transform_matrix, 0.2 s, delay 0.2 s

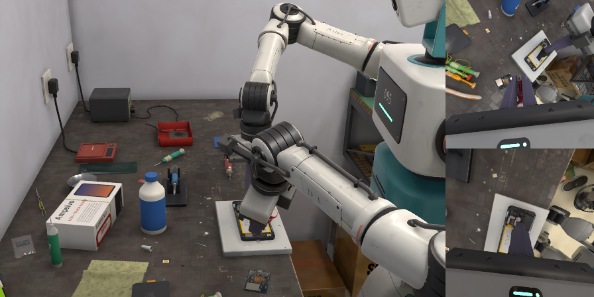R 400 -83 42, 0 0 -100, -96 -29 0, 0. L 395 144 127, 7 -54 -84, -39 -79 47, 11. Base. Camera 432 973 646, 3 -91 -41, -100 -4 1
right matrix: 0.291 -0.957 0.000 0.400 -0.957 -0.291 0.004 -0.083 -0.003 -0.001 -1.000 0.042; gripper: 0.000
left matrix: 0.919 -0.389 0.068 0.395 -0.295 -0.791 -0.536 0.144 0.263 0.473 -0.841 0.127; gripper: 0.011
base: 0.000 0.000 0.000

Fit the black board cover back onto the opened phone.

right matrix: 0.291 -0.957 0.000 0.402 -0.957 -0.291 -0.001 -0.103 0.001 0.000 -1.000 0.042
left gripper: 0.000
